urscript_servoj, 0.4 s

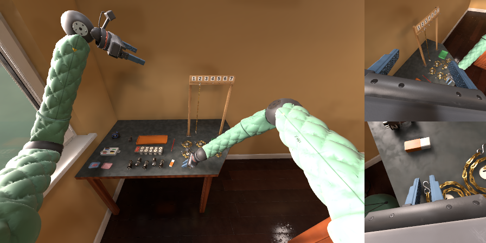R joints 93 15 -144 91 -140 -6 47, 755 49 16, 11 63 -77, 99 -17 0, 20. L joints 63 44 -16 113 -101 84 -15, 771 272 761, 64 -62 -45, -77 -55 -34, 110. Torso joints 821. Camera 155 11 819, 83 7 -55, 9 -100 0
servoj([1.6146, 0.2556, -2.5170, 1.5798, -2.4366, -0.0968, 0.8156]) # right
rq_move(208) # right
servoj([1.1060, 0.7633, -0.2849, 1.9809, -1.7636, 1.4600, -0.2687]) # left
rq_move(0) # left
set_torso([0.821])

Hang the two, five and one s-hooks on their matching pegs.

servoj([1.6145, 0.2548, -2.5175, 1.5796, -2.4358, -0.0965, 0.8153]) # right
rq_move(255) # right
servoj([1.1057, 0.7630, -0.2850, 1.9799, -1.7633, 1.4596, -0.2696]) # left
